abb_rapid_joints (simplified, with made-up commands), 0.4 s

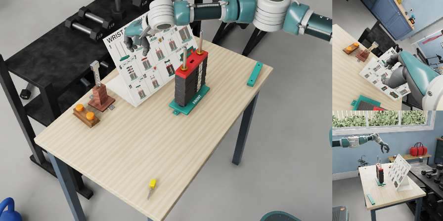R joints 90 4 -88 48 54 -69 47, 760 25 303, 3 -16 -99, 100 0 3, 31, tips 15 24 124, 24 70 125, 6 70 125, -9 40 66, -21 39 59. Torso joints 732. Base. Camera 112 784 1108, 38 -54 -75, -82 -58 0
MoveAbsJ [89.6,3.6,-88.0,47.5,54.2,-69.3,46.8], v10, fine, tool0;
g_MoveTo 31.3;
Set_thumb [15.0,23.5,123.9];
Set_index [23.6,69.8,125.2];
Set_middle [6.0,69.7,125.2];
Set_ring [-9.5,40.1,65.7];
Set_little [-21.2,39.1,59.4];
Set_torso [731.7];
Set_base [0.0,0.0,0.0];

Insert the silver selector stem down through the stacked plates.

MoveAbsJ [89.5,3.1,-87.9,46.5,54.3,-69.0,46.3], v10, fine, tool0;
g_MoveTo 31.5;
Set_thumb [15.2,23.6,124.1];
Set_index [23.6,69.8,124.9];
Set_middle [5.9,69.9,125.3];
Set_little [-20.7,38.5,59.1];
Set_base [9.8,3.0,0.1];
